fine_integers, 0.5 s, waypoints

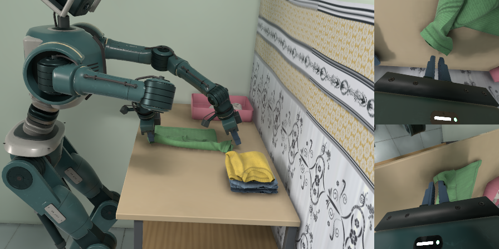R 326 41 39, 14 43 -89, 1 90 43, 10. L 654 23 43, 46 14 -88, 1 99 16, 9. Base. Camera 340 -1358 646, 8 93 -37, 100 -6 6
32582,4126,3930,691,29273,6681,1048,65373,2274,4295,636,26610,2110,906,0,0,0

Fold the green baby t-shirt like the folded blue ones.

32587,4113,3926,676,29285,6676,2048,65371,2279,4294,635,26611,2111,2006,0,-4,0
